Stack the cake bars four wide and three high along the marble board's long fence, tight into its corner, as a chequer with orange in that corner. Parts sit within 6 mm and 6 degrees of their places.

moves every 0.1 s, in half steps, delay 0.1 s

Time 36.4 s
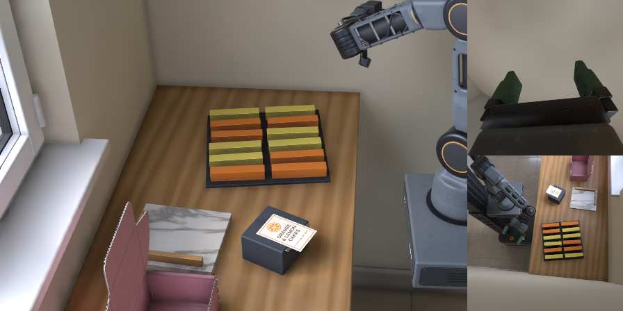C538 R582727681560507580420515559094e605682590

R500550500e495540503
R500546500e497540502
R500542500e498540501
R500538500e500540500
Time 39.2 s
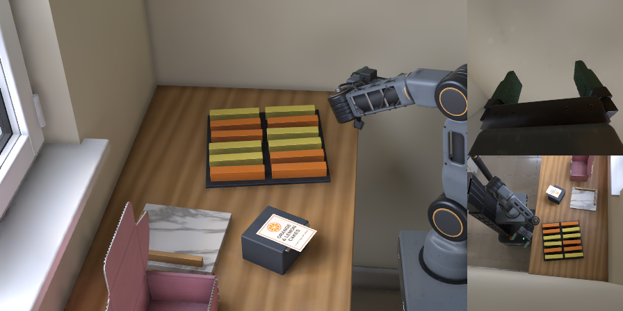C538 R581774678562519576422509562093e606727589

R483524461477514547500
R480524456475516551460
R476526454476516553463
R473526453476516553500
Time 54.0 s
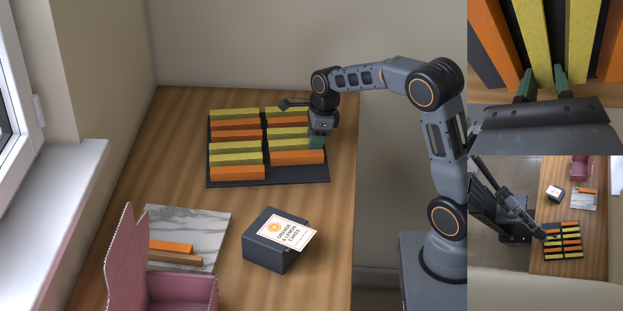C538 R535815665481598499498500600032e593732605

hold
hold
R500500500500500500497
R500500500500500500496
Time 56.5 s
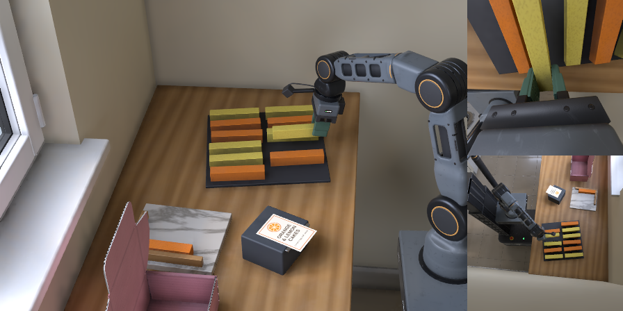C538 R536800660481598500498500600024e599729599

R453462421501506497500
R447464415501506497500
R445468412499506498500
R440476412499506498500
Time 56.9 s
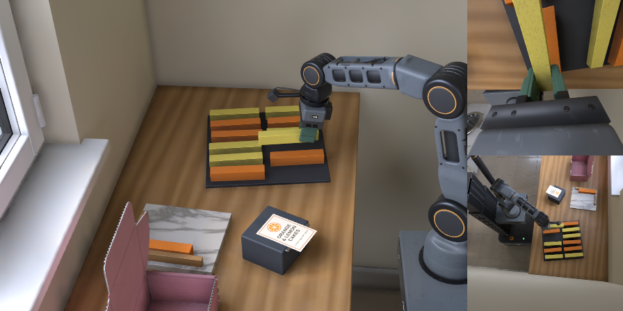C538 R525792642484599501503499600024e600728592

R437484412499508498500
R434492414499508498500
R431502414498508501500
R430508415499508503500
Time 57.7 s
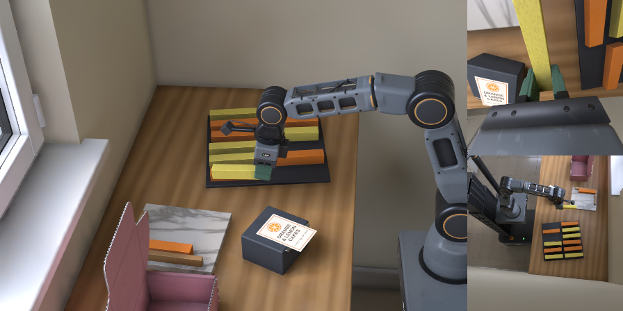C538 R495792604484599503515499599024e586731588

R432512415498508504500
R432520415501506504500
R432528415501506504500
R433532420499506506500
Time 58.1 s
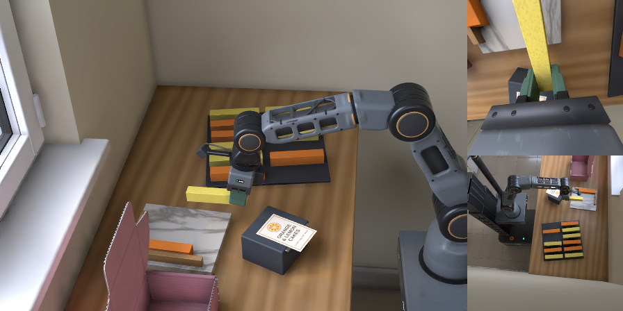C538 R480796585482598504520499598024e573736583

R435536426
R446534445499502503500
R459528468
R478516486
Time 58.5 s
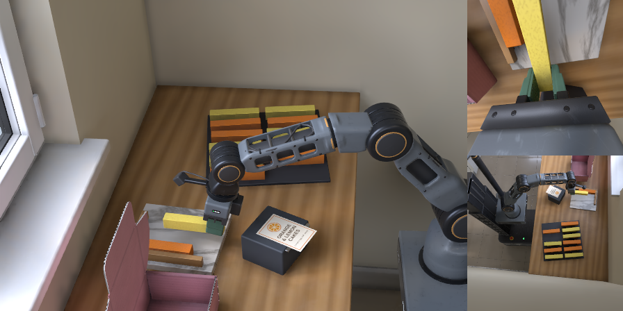C538 R469802573481598505522500597024e562744579

hold
hold
hold
hold
hold
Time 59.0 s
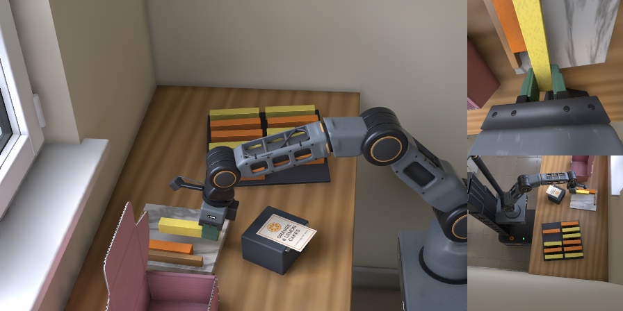C538 R468803573480598504522500597024e561745578

R493512500501502502500
R486524500
R484532499
R487534499
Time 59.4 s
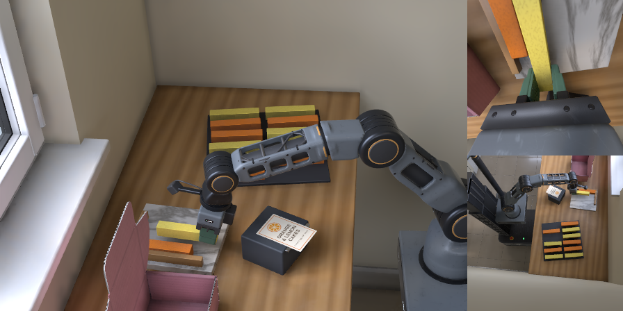C538 R465808573480598505523500597024e559747578

R491530497
R494524495
R497514495
R498508497500502500514
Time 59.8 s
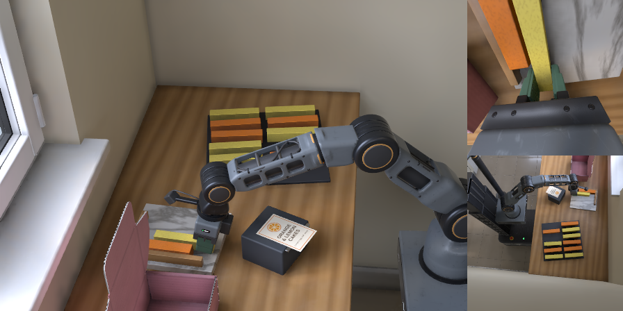C538 R464813572480598505523500597024e557749578

hold
hold
R499502498
hold
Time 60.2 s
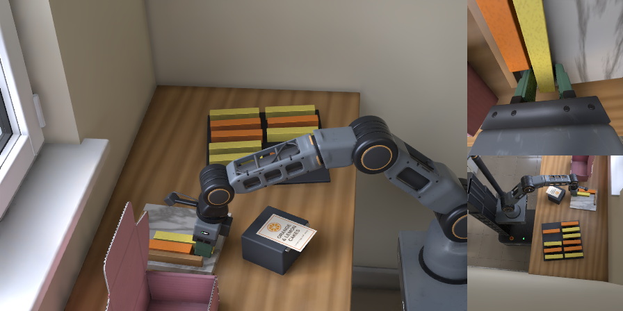C538 R464814571480598505524500597038e557749577

hold
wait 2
R513500498499500496500
R528500495498500489500
R548500489495498486500
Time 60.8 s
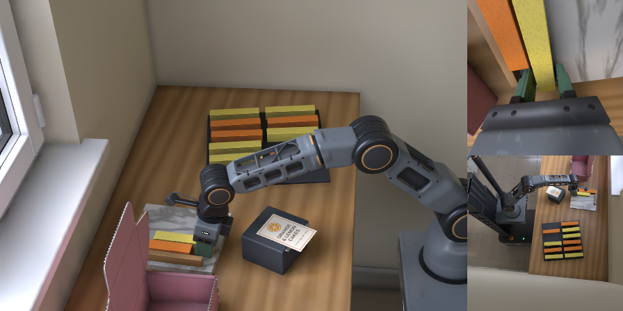C538 R466814571482598505524500597038e558748577

R559500491496500483500
R547500509497500485500
R522502526
R503502529
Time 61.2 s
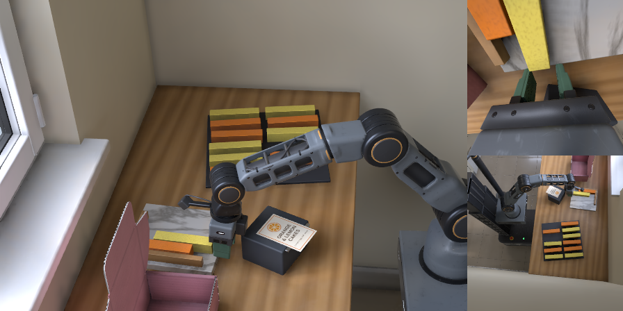C538 R476814571492600502523500597038e562744579

R490500521
R472500516
R460500513
R458500509
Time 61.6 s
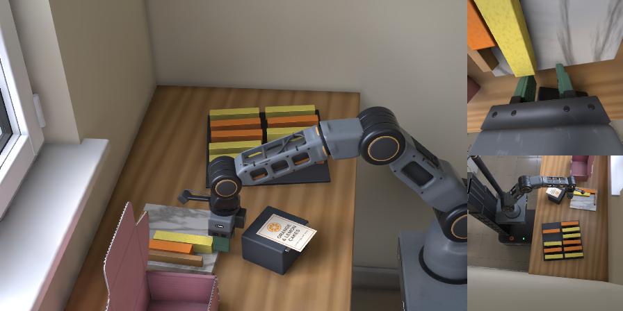C538 R472814576493600502523500597038e558748580

R462500509
R473500506
R483500504
R489500502500500500500
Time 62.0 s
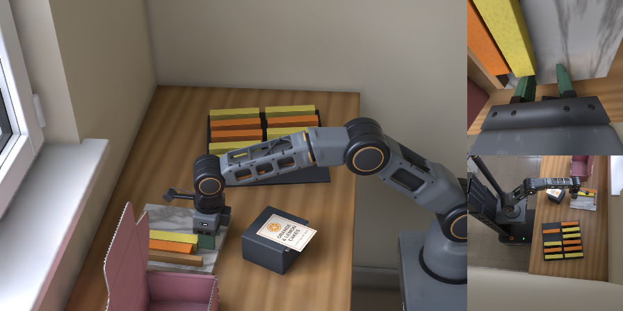C538 R465814578493600502523500597038e552754580

R491500501
R496500501
hold
hold
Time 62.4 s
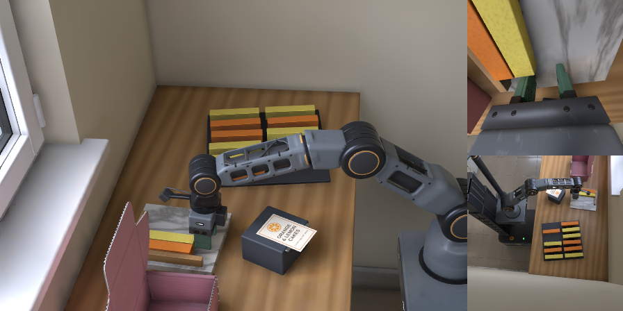C538 R464814578493600502523500597038e551755581

R527490504
R556476510
R566458533500498500500
R560450556500496500500
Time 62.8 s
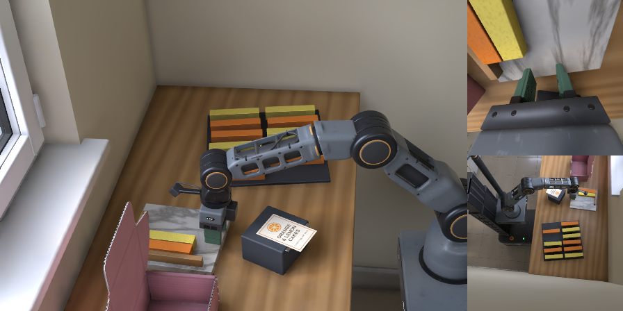C538 R473809581493600502523500597038e560746582

R557446573498494501500
R556448578500494500500
R558456581500492500500
R563464578501492502500
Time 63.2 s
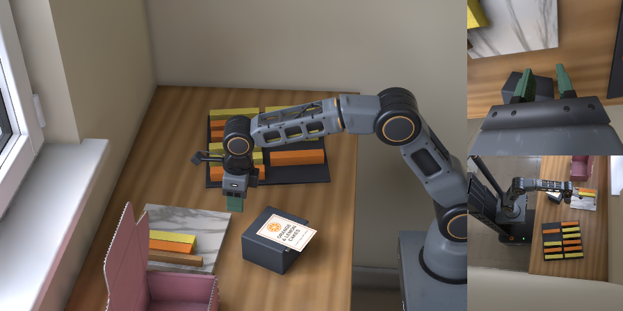C538 R486798597491600501518501598038e573736588

R571470575501492502500
R574474573501492502500
R577476571501492502500
R580476571501492502500
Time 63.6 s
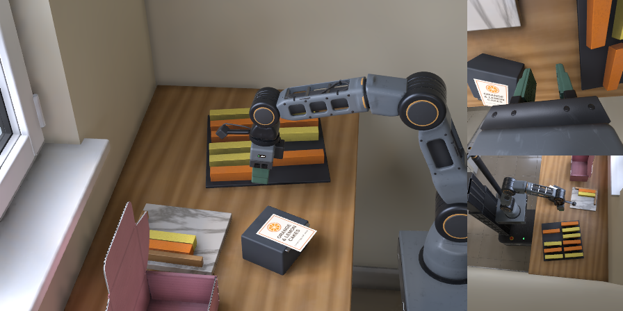C538 R502792613489599501512500599038e588730590

R579478570501492502500
R577480571501492502500
R577490573499492503500
R576502576499492503500
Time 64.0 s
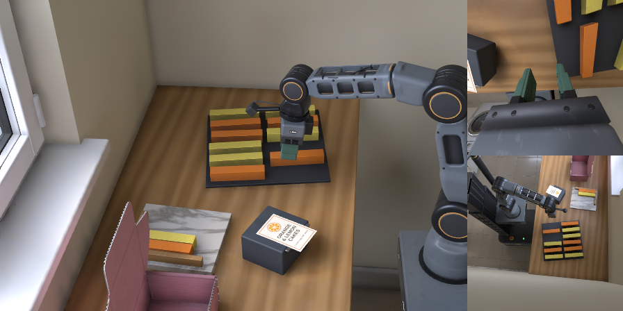C538 R519788629486599500505501600038e601727590

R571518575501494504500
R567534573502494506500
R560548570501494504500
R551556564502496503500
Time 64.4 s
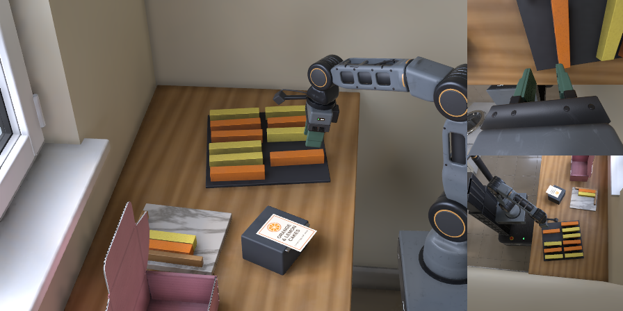C538 R534795645482598499500501600038e605727590

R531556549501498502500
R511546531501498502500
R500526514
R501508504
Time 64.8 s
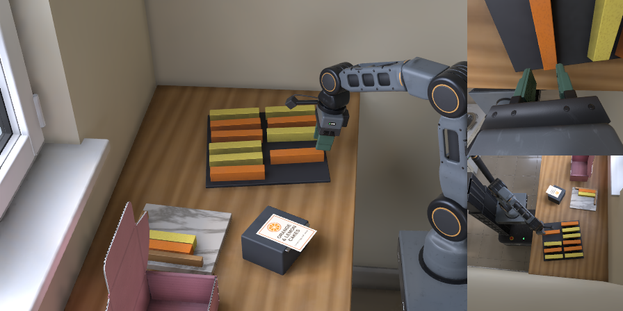C538 R538804652480598500499500600038e603728593

hold
hold
R505494528
R511490555
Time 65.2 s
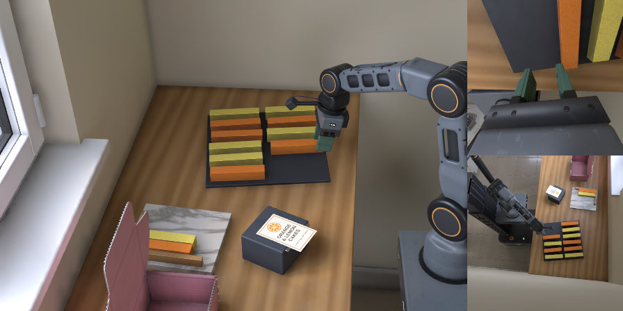C538 R539804654480598500499500600038e602728595

R505498557499502498500
R497508541
R494510523
R498504508
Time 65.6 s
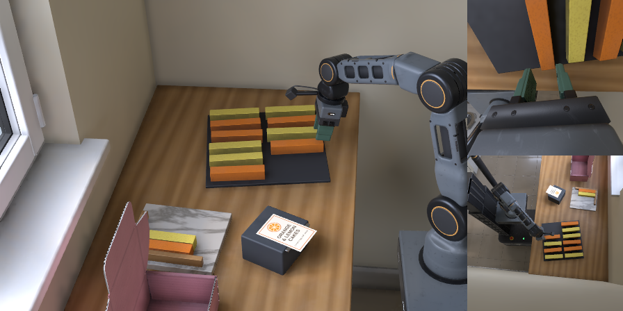C538 R539805664481598499500501600038e598729601

hold
hold
R494512502501498502500
R488526501
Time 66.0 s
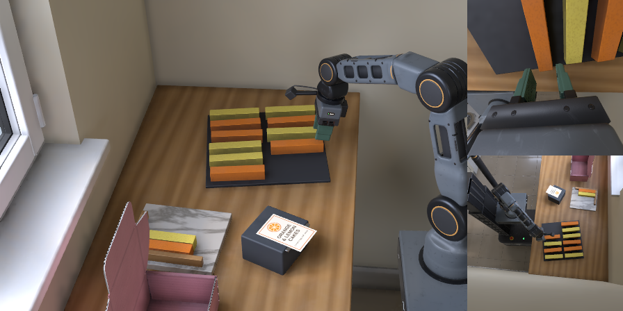C538 R539806664481598500499500600038e598730601

R486538500
R486542497500500500497
R489536498
R494524499
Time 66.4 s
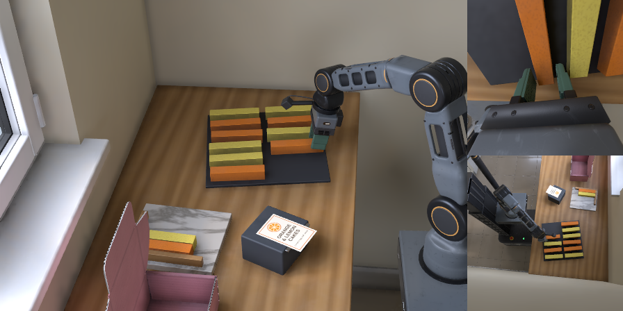C538 R536814664481598500499500600038e595731604

R498510501
R500504500500500500497
hold
R500500500500500500497
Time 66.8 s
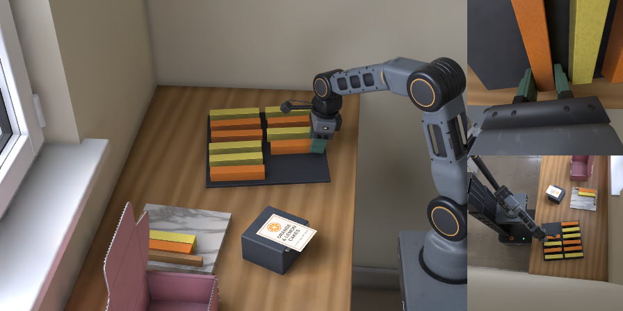C538 R536816664481598500499500600031e594731604

hold
R500498500500500500497
hold
R500500500
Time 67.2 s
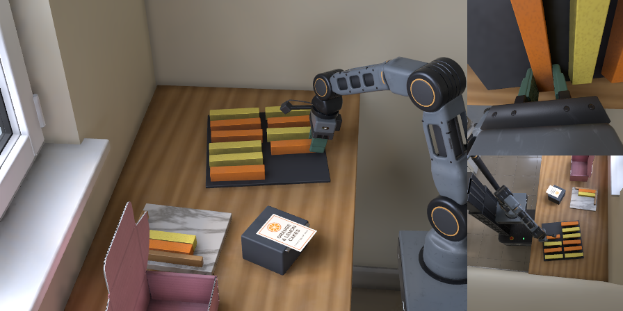C538 R536815664481598500499500600026e594731604

R500500500500500500497
hold
hold
hold
R503492501
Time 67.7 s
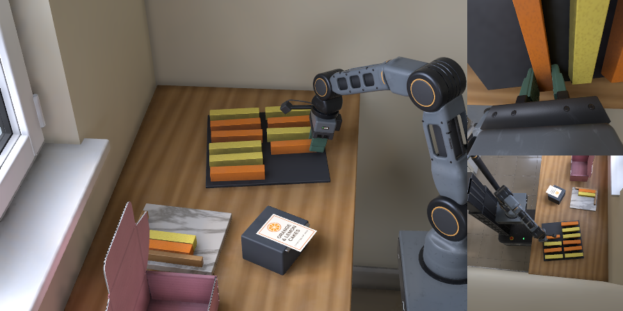C538 R536815664481598500499500600024e594731604

R506480501
R508464502
R512454499
R514456500
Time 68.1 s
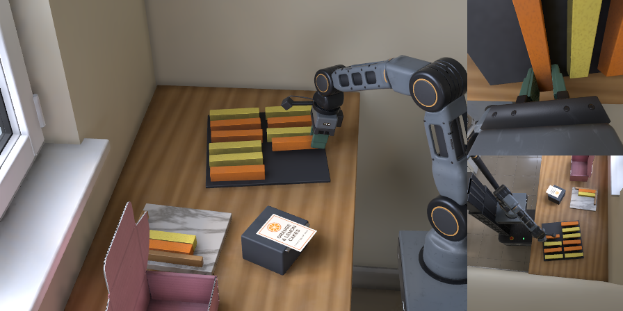C538 R537810664481598500499500600024e597730602

R514464500
R508482502
R503494501
hold
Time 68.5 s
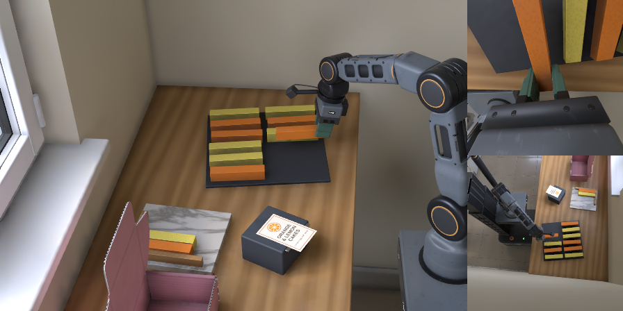C538 R540804664481598500499500600024e599729600

hold
R489486481
R479472459
R465464439502502499500
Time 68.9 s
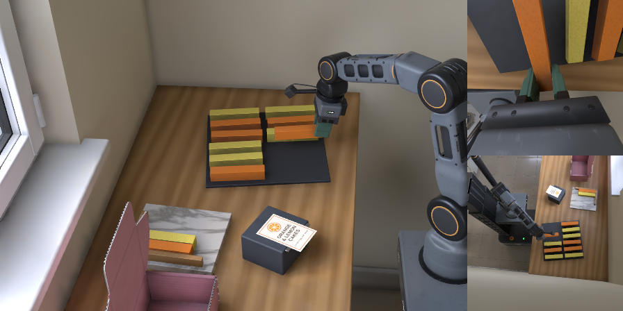C538 R537801660481598500499500600024e600729598

R453462428501506497500
R446466421501506497500
R445472419499506498500
R440478420499506498500
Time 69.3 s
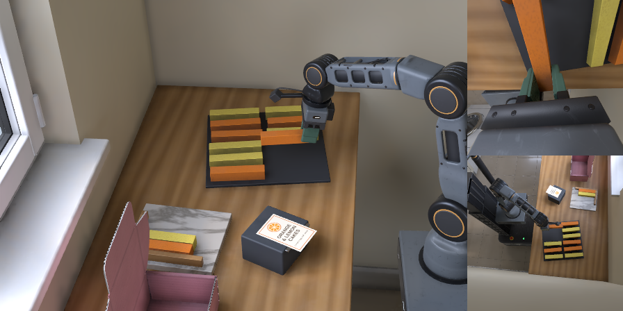C538 R526793643483599501503499600024e601728592

R439484421499508498500
R434494421498508501500
R433502423498508501500
R431510424498508501500
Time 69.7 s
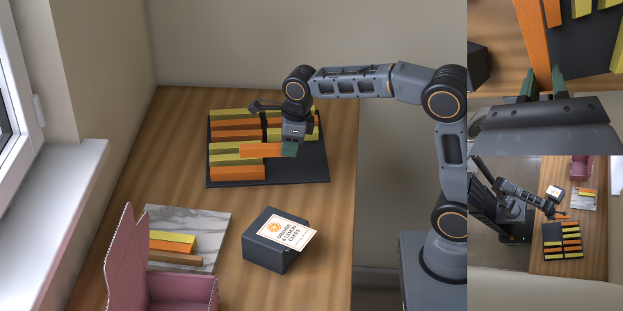C538 R512792625484599502509499600024e596728591

R429512425499508503500
R433510423499508503500
R433508420499508503500
R434508421499508503500
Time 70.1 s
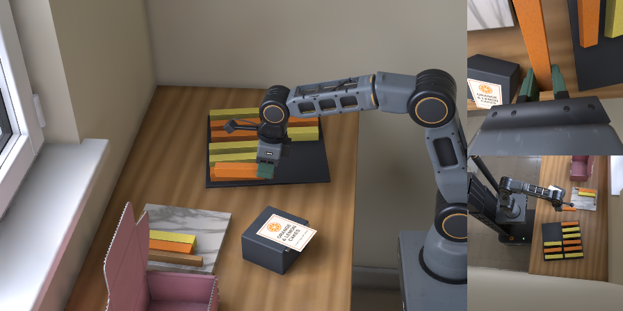C538 R497794608483598503516499599024e587731589

R434510421499506503500
R434516421501506504500
R432522425499506506500
R432526428499506506500
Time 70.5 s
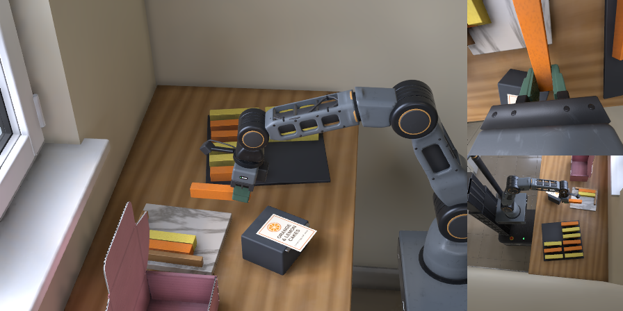C538 R482797591481598504521500598024e575735585

R433528434
R446528450501502502500
R460524469
R479512487
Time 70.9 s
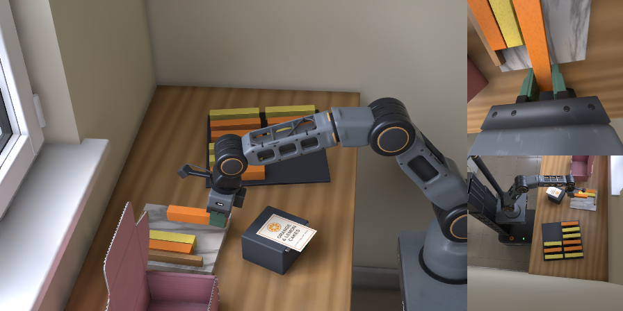C538 R470802580480598506523499597024e564743581

R493504497
hold
R500500500498500501500
R500500500
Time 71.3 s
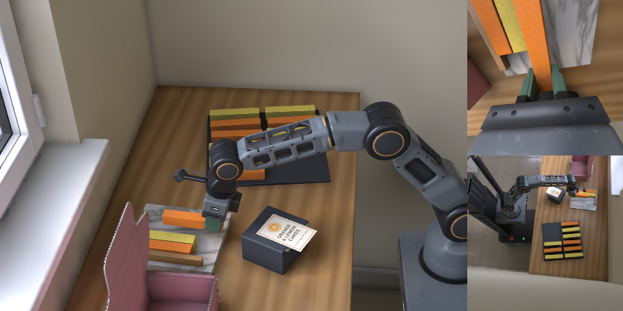C538 R469803579480598505523500597024e563743581

hold
R498502501
R494510502
R488522501500502500500
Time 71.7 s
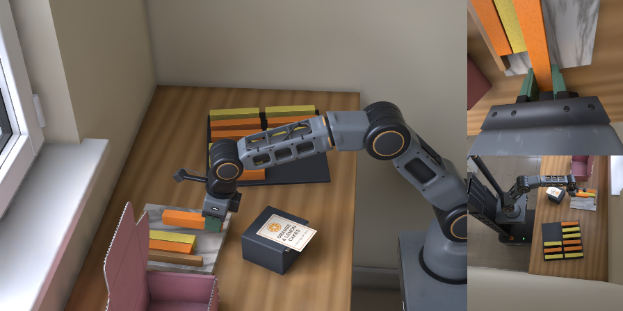C538 R469804579479598505523500597024e563744581

R486532500
R486534497
R489530495
R494522495
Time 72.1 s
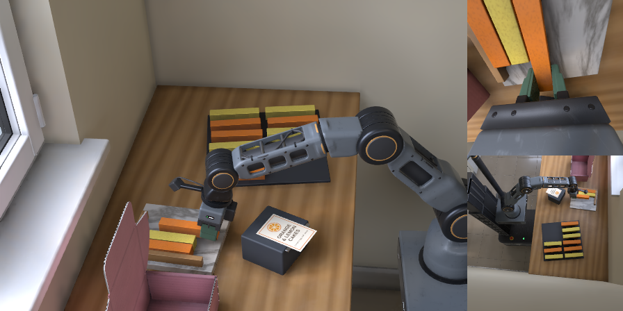C538 R466811579480598505524500597024e559747581

R497514495
R496508498500500500514
hold
R500502500
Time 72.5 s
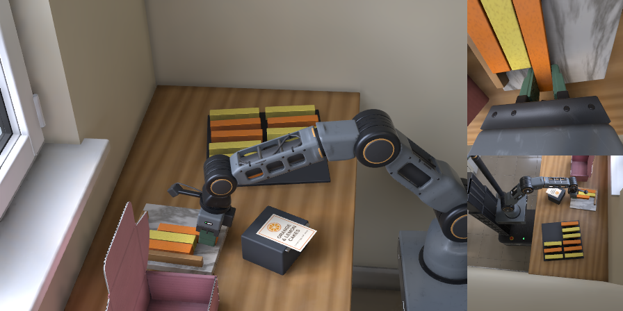C538 R465813578480598505524500597024e558747580

hold
hold
hold
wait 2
R513500498499500496500
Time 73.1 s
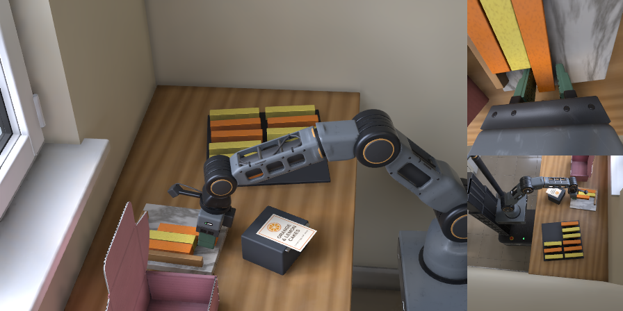C538 R465813578480598505524500597038e558747580

R528500495498500489500
R546502490497500485500
R561504490495500482500
R548502506495500486500
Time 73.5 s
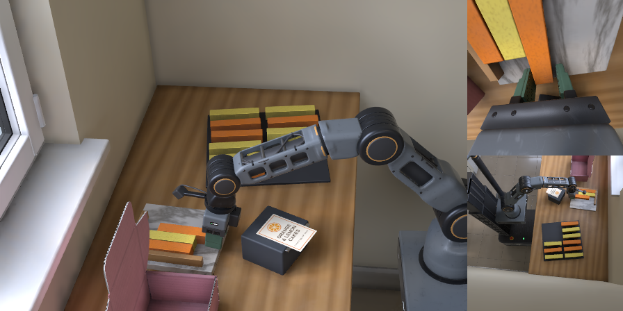C538 R473814577488599503524500597038e562744580

R524500527
R501502530501500497500
R487500521
R473500514
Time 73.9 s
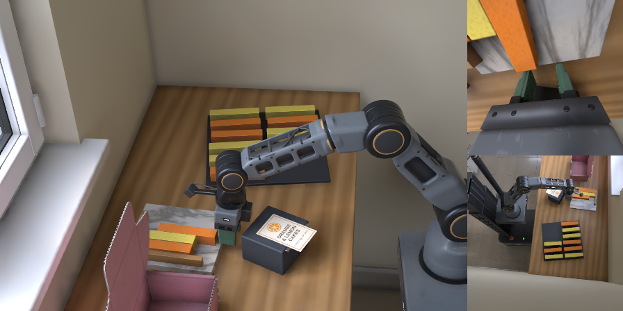C538 R477814581493600502524500597038e562744582

R462500512
R458502509
R462502509
R473500506
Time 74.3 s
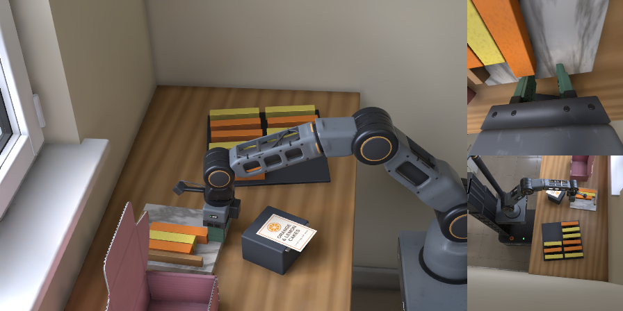C538 R469814584493600502524500597038e555750583

R482500505
R488500503
R492500503
hold
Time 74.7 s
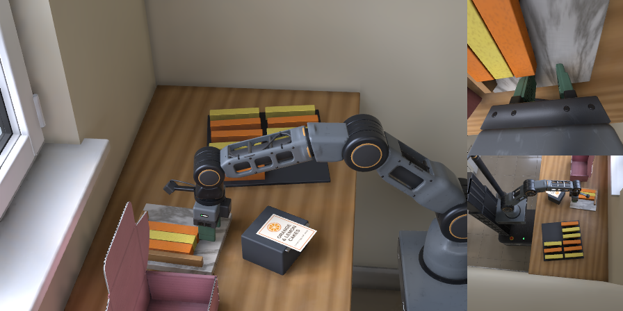C538 R465814585493600502523500597038e553753583

hold
hold
R521494505
R542488515
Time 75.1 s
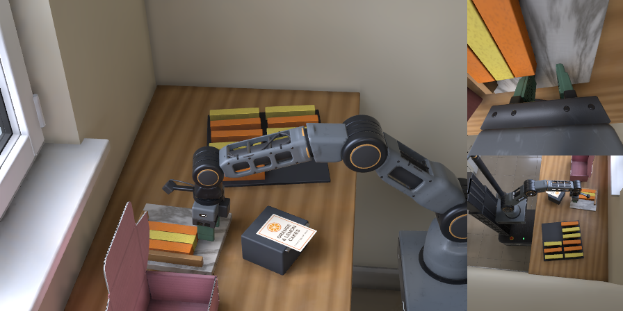C538 R467814585493600502523500597038e554751584

R559480537500498500500
R566478557499496498500
R569474569499496498500
R570474574499496498500
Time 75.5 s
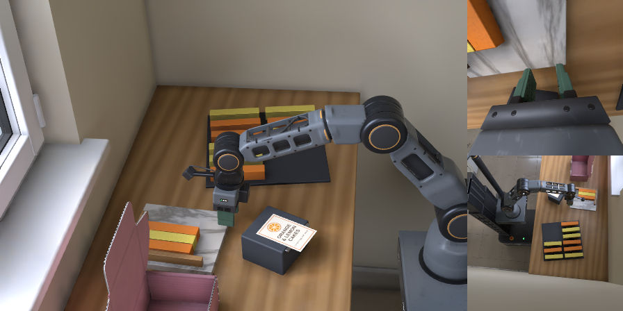C538 R481809596493600501521500598038e567741588

R569476576499496498500
R567478577502494499500
R566480579502494499500
R566480579500494500500
